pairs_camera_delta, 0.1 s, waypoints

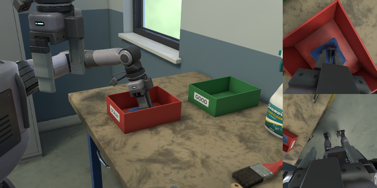R -151 -35 541, 0 92 39, -32 37 -87, 94. L 21 56 1027, 29 91 30, -30 38 -87, 26. Camera 485, 0 -92 -39

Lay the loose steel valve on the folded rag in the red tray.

R: position x=+0 y=+0 z=+0 | L: position x=+0 y=-18 z=-8 rotation rx=+0.1 ry=+0.2 rz=+0.5
